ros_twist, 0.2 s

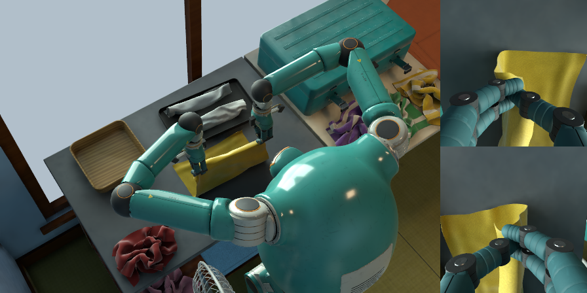R 358 -55 901, -13 0 -99, -99 1 13, 0, tips 0 0 143, 12 -4 144, -12 -2 146. L 367 196 901, -12 1 -99, 99 -2 -12, 0, tips 0 3 144, 12 2 144, -12 -5 147. Base. Camera -393 620 2466, 43 -29 -85, -53 -85 2

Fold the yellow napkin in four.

right_twist: {linear: {x: 0.066, y: 0.006, z: -0.033}, angular: {x: 0.01, y: -0.03, z: -0.01}}
right_gripper: {position: 0.000}
right_thumb: {thumb_x: 0.000, thumb_y: 0.000, thumb_z: 0.000}
right_index: {index_x: 0.000, index_y: 0.000, index_z: 0.000}
right_middle: {middle_x: 0.000, middle_y: 0.000, middle_z: 0.000}
left_twist: {linear: {x: 0.069, y: 0.003, z: -0.035}, angular: {x: -0.01, y: -0.07, z: 0.00}}
left_gripper: {position: 0.000}
left_thumb: {thumb_x: 0.000, thumb_y: 0.000, thumb_z: 0.000}
left_index: {index_x: 0.000, index_y: 0.000, index_z: 0.000}
left_middle: {middle_x: 0.000, middle_y: 0.000, middle_z: 0.000}
cmd_vel: {linear: {x: 0.000, y: 0.000}, angular: {z: 0.00}}
